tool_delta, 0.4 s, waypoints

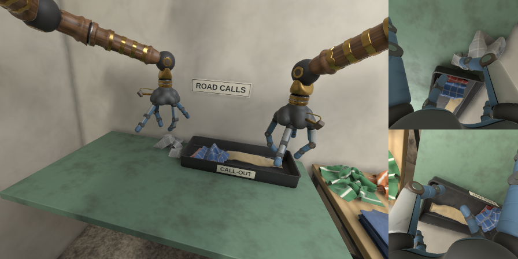R 359 316 641, 0 100 0, -82 0 57, 58, tips 0 -39 179, 146 0 158, 0 39 179, -146 0 158. L -117 317 845, 0 100 0, -73 0 69, 46, tips 0 33 179, 144 0 159, 0 -33 179, -146 0 158. Base. Camera 485, 2 36 93, 100 -6 0

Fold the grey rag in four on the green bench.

R500500500500500500499t500500500i500500500m500500500r500500500 L476576559500501555499t500500500i502500498m500500500r501500501 B500500500
